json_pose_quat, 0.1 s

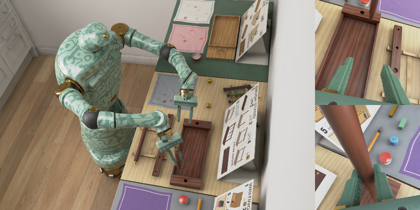R 776 -281 187, 65 -40 -65, -57 -82 -7, 20. L 692 -66 180, 22 -66 -72, -95 -32 1, 46. Base. Camera 1230 -902 1627, -39 47 -79, 85 51 -12
{"right": {"position": [0.776, -0.281, 0.187], "rotation": [0.096, 0.863, -0.286, 0.406], "gripper": 0.020}, "left": {"position": [0.692, -0.066, 0.180], "rotation": [0.220, 0.756, -0.539, 0.300], "gripper": 0.046}, "base": [0.000, 0.000, 0.000]}

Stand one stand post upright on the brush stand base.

{"right": {"position": [0.803, -0.293, 0.187], "rotation": [0.122, 0.843, -0.239, 0.466], "gripper": 0.000}, "left": {"position": [0.692, -0.065, 0.180], "rotation": [0.219, 0.756, -0.538, 0.303]}}
